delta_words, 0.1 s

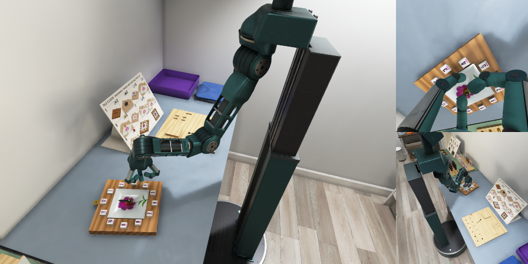R -170 774 672, 0 100 -1, 43 -1 -90, 10, tips 0 0 152, 17 10 113, -17 10 112. Base. Camera 857, 5 60 80, 100 -9 0

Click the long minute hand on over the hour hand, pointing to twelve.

R right 28 down 1 away 61 cw 7 open 1t500500500i500500500m500500500 B500500500
